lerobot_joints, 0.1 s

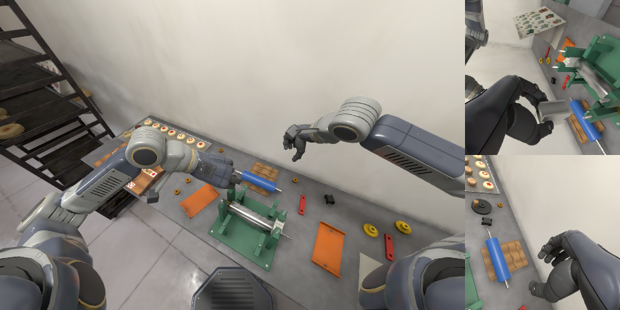R joints 62 93 -77 115 72 -74 45, 472 -200 1143, 0 0 -100, 98 17 0, 41, tips 15 19 124, 21 74 125, 4 75 125, -12 75 122, -27 77 109. L joints 47 65 -70 123 88 -70 -65, 378 18 1132, 54 -30 -79, 50 87 1, 22, tips 15 -28 124, 24 -65 125, 6 -65 125, -10 -43 56, -22 -42 51. Torso joints 670. Base. Head 0 48. Camera 113 -1 1529, 67 0 -75, 0 -100 0
{"right_j1.pos": 62.2, "right_j2.pos": 92.6, "right_j3.pos": -77.1, "right_j4.pos": 115.3, "right_j5.pos": 72.1, "right_j6.pos": -73.9, "right_j7.pos": 45.3, "right_grip.pos": 42, "right_thumb_x.pos": 15.2, "right_thumb_y.pos": 18.9, "right_thumb_z.pos": 124.5, "right_index_x.pos": 20.9, "right_index_y.pos": 74.4, "right_index_z.pos": 125.2, "right_middle_x.pos": 4.1, "right_middle_y.pos": 74.6, "right_middle_z.pos": 125.3, "right_ring_x.pos": -12.4, "right_ring_y.pos": 74.7, "right_ring_z.pos": 121.8, "right_little_x.pos": -27.4, "right_little_y.pos": 77.1, "right_little_z.pos": 109.1, "left_j1.pos": 47.3, "left_j2.pos": 64.5, "left_j3.pos": -70.0, "left_j4.pos": 122.5, "left_j5.pos": 87.6, "left_j6.pos": -69.8, "left_j7.pos": -64.8, "left_grip.pos": 23, "left_thumb_x.pos": 15.1, "left_thumb_y.pos": -28.2, "left_thumb_z.pos": 123.6, "left_index_x.pos": 23.7, "left_index_y.pos": -65.3, "left_index_z.pos": 125.1, "left_middle_x.pos": 6.3, "left_middle_y.pos": -65.4, "left_middle_z.pos": 125.1, "left_ring_x.pos": -10.1, "left_ring_y.pos": -43.0, "left_ring_z.pos": 55.9, "left_little_x.pos": -21.8, "left_little_y.pos": -41.6, "left_little_z.pos": 50.6, "t1.pos": 669.9, "forward.pos": 0.0, "left.pos": 0.0, "turn_left.pos": 0.0, "pan.pos": 0.1, "tilt.pos": 48.1}

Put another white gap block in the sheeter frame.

{"right_j1.pos": 62.2, "right_j2.pos": 92.6, "right_j3.pos": -77.0, "right_j4.pos": 115.3, "right_j5.pos": 72.1, "right_j6.pos": -73.9, "right_j7.pos": 45.3, "right_grip.pos": 42, "right_thumb_x.pos": 15.8, "right_thumb_y.pos": 18.1, "right_thumb_z.pos": 124.3, "right_index_x.pos": 20.9, "right_index_y.pos": 75.0, "right_index_z.pos": 125.0, "right_middle_x.pos": 4.1, "right_middle_y.pos": 75.2, "right_middle_z.pos": 125.1, "right_ring_x.pos": -12.4, "right_ring_y.pos": 74.5, "right_ring_z.pos": 121.8, "right_little_x.pos": -27.4, "right_little_y.pos": 77.0, "right_little_z.pos": 109.1, "left_j1.pos": 50.9, "left_j2.pos": 58.0, "left_j3.pos": -76.4, "left_j4.pos": 121.8, "left_j5.pos": 82.9, "left_j6.pos": -67.9, "left_j7.pos": -70.0, "left_grip.pos": 8, "left_thumb_x.pos": 17.3, "left_thumb_y.pos": -54.8, "left_thumb_z.pos": 113.8, "left_index_x.pos": 21.7, "left_index_y.pos": -50.5, "left_index_z.pos": 120.2, "left_middle_x.pos": 5.5, "left_middle_y.pos": -51.4, "left_middle_z.pos": 119.4, "left_ring_x.pos": -10.4, "left_ring_y.pos": -42.4, "left_ring_z.pos": 56.1, "left_little_x.pos": -21.2, "left_little_y.pos": -40.8, "left_little_z.pos": 51.0, "t1.pos": 670.0, "forward.pos": -0.1, "left.pos": 0.0, "turn_left.pos": 0.0, "pan.pos": 0.1, "tilt.pos": 48.1}
